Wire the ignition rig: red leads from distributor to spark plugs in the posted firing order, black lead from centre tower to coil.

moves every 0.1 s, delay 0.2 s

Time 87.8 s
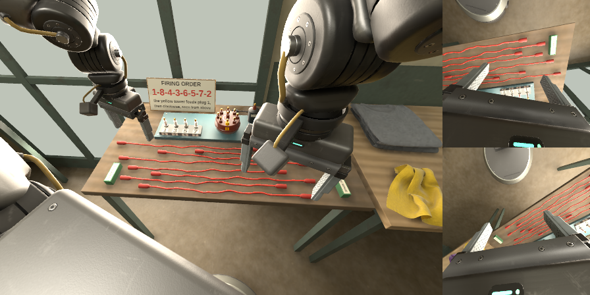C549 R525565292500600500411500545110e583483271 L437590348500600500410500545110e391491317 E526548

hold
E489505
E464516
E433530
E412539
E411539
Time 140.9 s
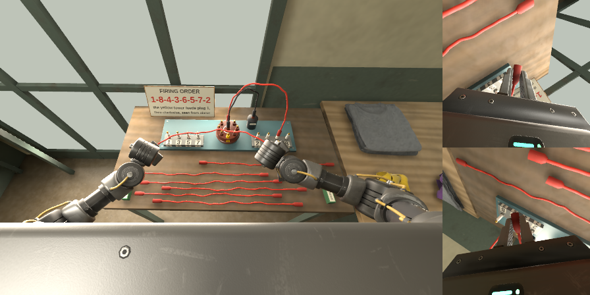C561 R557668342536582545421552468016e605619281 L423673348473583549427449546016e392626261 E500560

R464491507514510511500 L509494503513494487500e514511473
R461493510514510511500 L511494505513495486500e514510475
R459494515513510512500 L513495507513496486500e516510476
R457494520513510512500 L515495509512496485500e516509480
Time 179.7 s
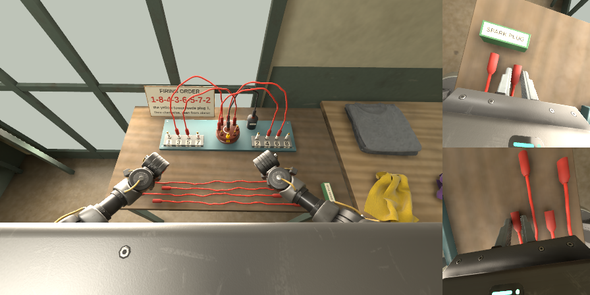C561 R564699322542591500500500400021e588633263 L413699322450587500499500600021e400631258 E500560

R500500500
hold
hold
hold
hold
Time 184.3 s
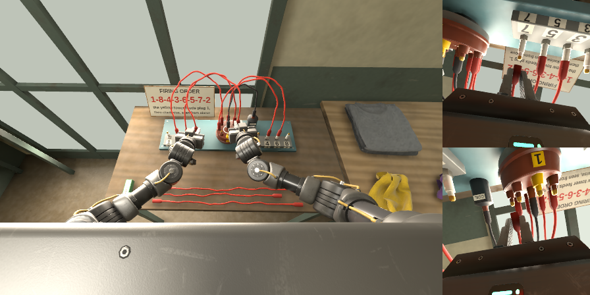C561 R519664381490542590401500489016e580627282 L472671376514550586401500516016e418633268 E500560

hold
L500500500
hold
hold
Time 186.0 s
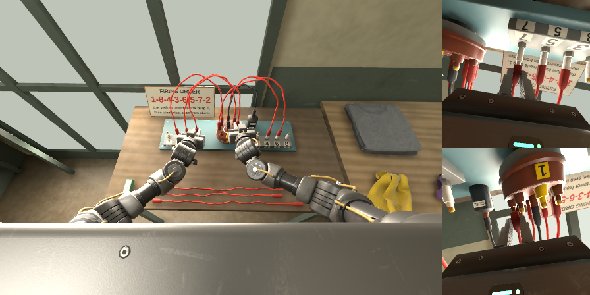C561 R519668382490541591401499489016e578627283 L472676378512549586401499515016e421633270 E500560

R500524500 L500523500
R500525500 L500521500
hold
hold
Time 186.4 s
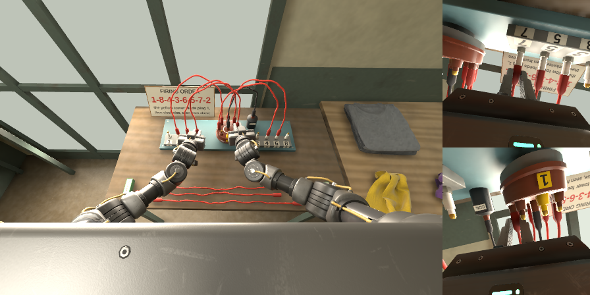C560 R519671384490538592401499489016e575628285 L472678380513546588401500514016e423633273 E500560

hold
R500510500 L500510500
R500501500 L500501500
R500499500 L500498500
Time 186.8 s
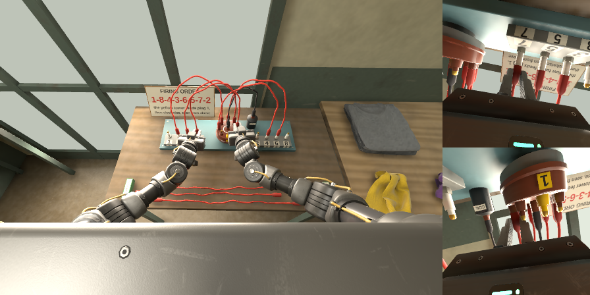C560 R519671384490537592401499490016e574628284 L472678380512546588401500514016e423634273 E500560

hold
hold
R500498499499500500500
hold
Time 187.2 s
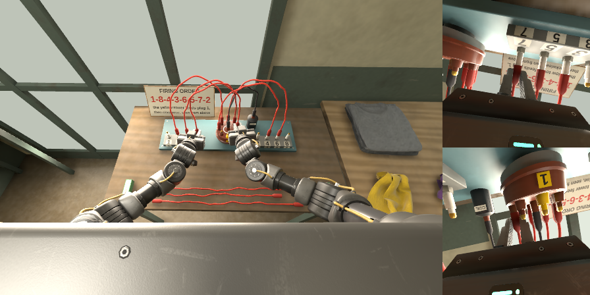C561 R519671382490542590401499489016e577628282 L472678378512550586401499515016e422633269 E500560

L500498499
hold
R500498499500500500510 L500498499501500500510
R500498499500500500508 L500498499501500500508
hold
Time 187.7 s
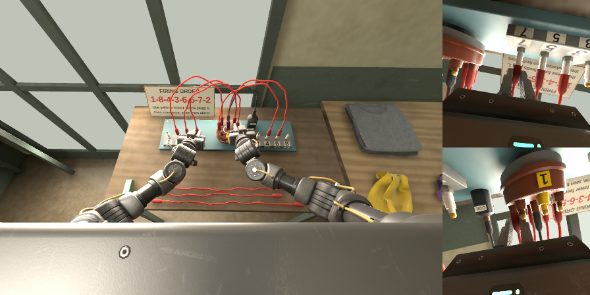C561 R519671381490543590401499489016e577628281 L472678377512550585401499515016e422633269 E500560

hold
R501501497e502499501 L500500497
R501499493e505499499 L499498493
R502495485 L498494485
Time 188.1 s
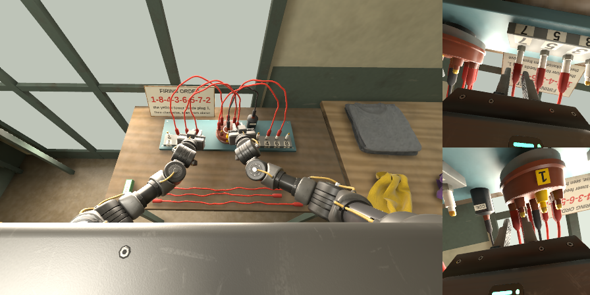C561 R519670382490542590401499489024e577628282 L472677378513550586401499515024e422633270 E500560

R503491475 L496490476e484502484
R505490470499500498500 L496489470498501502500
R509491469496499495500 L495491468497502505500
R513496473492498492500 L495496470494504509500
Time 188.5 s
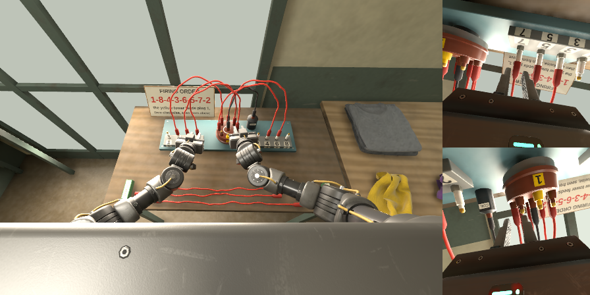C561 R520668374490543590401500489024e580629279 L471675371513550586401499515024e418634265 E500560

R518499478489497488500 L494500474492506512500
R520502481487496486500 L494502477490507515500
R521502481487495485500e522491505 L493503477490507516500
R522503481486495485500 L493503477490507516500
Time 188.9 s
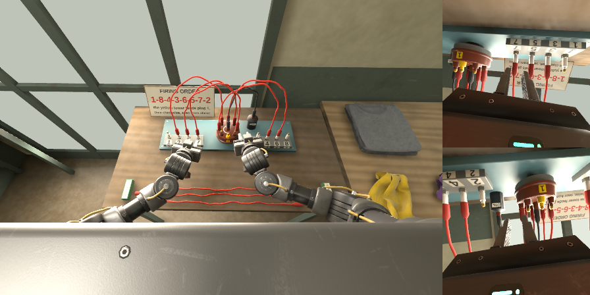C561 R525666364493554584402511485024e588629276 L469673359511559580403488522024e412634260 E500560

R523503481486494485500 L493503476489508515500
R523505481486493486500 L493503477489508514500
R523506481486492486500 L492503478489508514500
R524507481487492486503 L491504479490508514503
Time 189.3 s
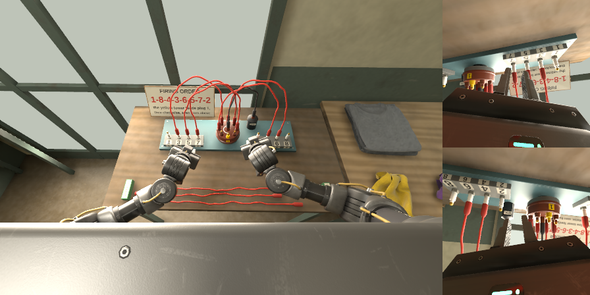C561 R534668356499569572407526474024e596625277 L466674350505571570410472534024e408633261 E500560

R524507482487491486500 L490504480490508513500
R524508482488490486500 L490504480490508512500
R524509481488489487500 L489504481490508511500
R524510482488488487500 L489505481490509510500
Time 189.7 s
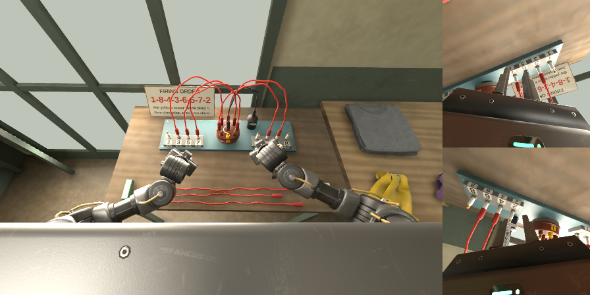C561 R544670349506581559417537458027e601626271 L462676341498580560421462549027e404630264 E500560

R524511482489488487500 L489505482490510510500
R524511483489488487500 L489505483490510509500
R526512483489488487500 L488506484491510509500
R525512483489488487500 L488507485491510508500
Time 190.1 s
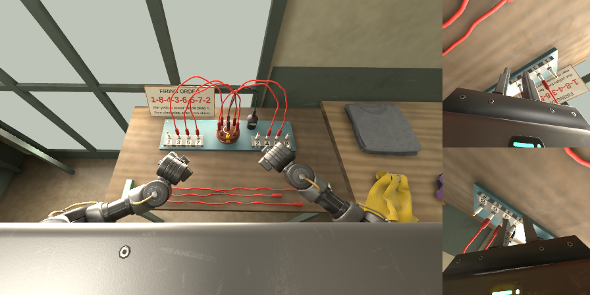C561 R553674342513587547433542439027e599630260 L458677334493587549434459563027e401629265 E500560

R525512482490487487500 L487507486490510508500
R525512482489487487500 L488507486490511507500
R526512482488488487500 L487507486490511507500
R525512481488489488500 L487508486489512508500
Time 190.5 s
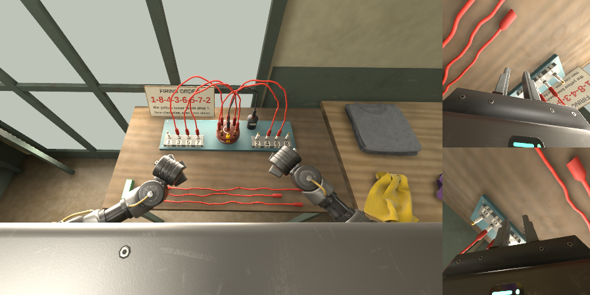C561 R562678336520590538450543424027e600631254 L454680329489591540447461575027e401631258 E500560

R525512480487489488500 L487509488488512508500
R524512480486489488500 L487510488488513507500
R524511480486490489500 L487510488487513507500
R524510480485490489500 L487510488486514507500
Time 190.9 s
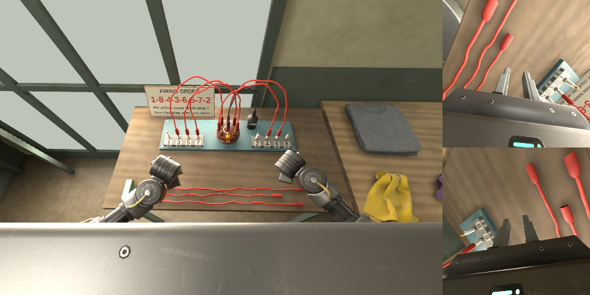C561 R572683328530592527471535411027e601631251 L448683324485595528464469588027e405633252 E500560

R524509480484491490500 L487510489486514507500
R523509480484492491500 L488511489487513506500
R522508480485493492500 L488510490487513506500
R518506484487494493500 L490508491489511505500
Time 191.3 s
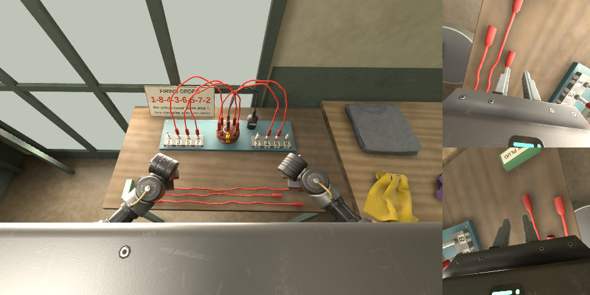C561 R583688319542590511490517402027e601631249 L442687319480597512487485598027e409635249 E500560

R513504489491495495500 L493506494492508504500
R507502493494497497500 L496503496495505502500
L498501499
hold
